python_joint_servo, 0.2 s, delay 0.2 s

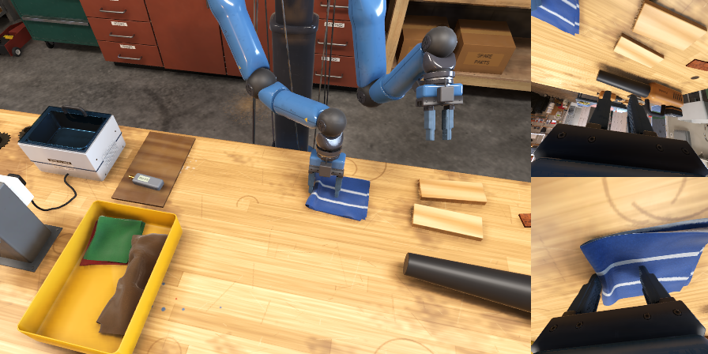R joints -46 29 79 -11 -97 49, 501 161 898, 27 0 -96, 9 100 3, 66. L joints 39 12 141 21 -111 -13, 461 423 1114, 70 12 -71, -17 98 0, 30. Torso joints 687. Camera 1181 131 1799, -61 -13 -78, -16 99 -4
right.servo_j([-0.804, 0.505, 1.377, -0.191, -1.689, 0.860])
right.gripper.move(0.066)
left.servo_j([0.674, 0.217, 2.464, 0.374, -1.934, -0.227])
left.gripper.move(0.030)
torso.move(0.687)

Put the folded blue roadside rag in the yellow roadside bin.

right.servo_j([-0.809, 0.512, 1.362, -0.192, -1.682, 0.868])
right.gripper.move(0.060)
left.servo_j([0.675, 0.217, 2.463, 0.374, -1.934, -0.227])
